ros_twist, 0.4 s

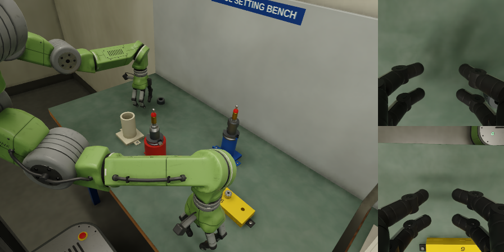R 312 -481 105, 1 0 -100, 0 100 0, 28, tips 19 -22 147, 18 21 147, -18 22 146, -18 -21 147. L 615 178 55, 1 0 -100, 89 46 1, 43, tips 18 29 147, 18 -29 146, -18 -29 147, -18 29 146. Base. Camera 45 -657 712, 58 53 -62, 70 -71 5

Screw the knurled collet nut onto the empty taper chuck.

right_twist: {linear: {x: 0.010, y: 0.001, z: -0.003}, angular: {x: 0.00, y: 0.01, z: 0.00}}
right_gripper: {position: 0.028}
right_thumb: {thumb_x: 0.000, thumb_y: 0.000, thumb_z: 0.000}
right_index: {index_x: 0.000, index_y: 0.000, index_z: 0.000}
right_middle: {middle_x: 0.000, middle_y: 0.000, middle_z: 0.000}
right_ring: {ring_x: 0.000, ring_y: 0.000, ring_z: 0.000}
left_twist: {linear: {x: 0.010, y: 0.001, z: -0.007}, angular: {x: 0.00, y: 0.01, z: 0.00}}
left_gripper: {position: 0.042}
left_thumb: {thumb_x: 0.000, thumb_y: 0.000, thumb_z: 0.000}
left_index: {index_x: 0.000, index_y: 0.000, index_z: 0.000}
left_middle: {middle_x: 0.000, middle_y: 0.000, middle_z: 0.000}
left_ring: {ring_x: 0.000, ring_y: 0.000, ring_z: 0.000}
cmd_vel: {linear: {x: 0.203, y: 0.009}, angular: {z: 0.000}}
